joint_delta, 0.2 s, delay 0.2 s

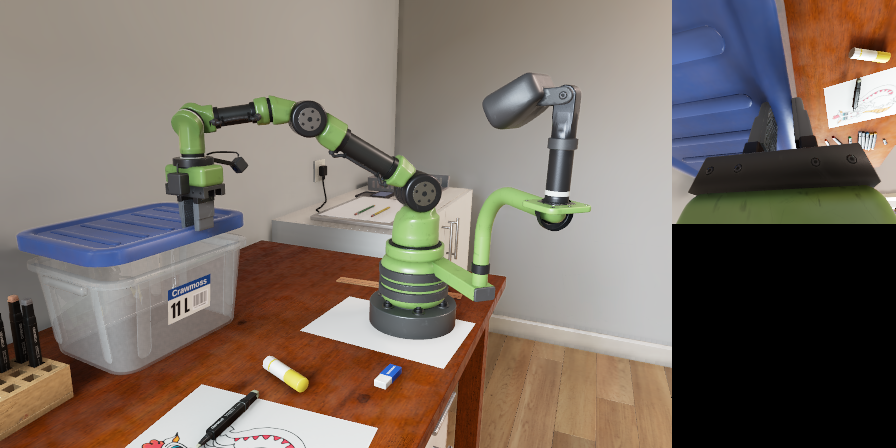R joints 5 52 46 -30 99 -77, 419 -37 234, -1 0 -100, -66 75 1, 22. Camera 451 887 448, -30 -93 -24, -95 30 0

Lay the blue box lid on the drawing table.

R495483527501467520479
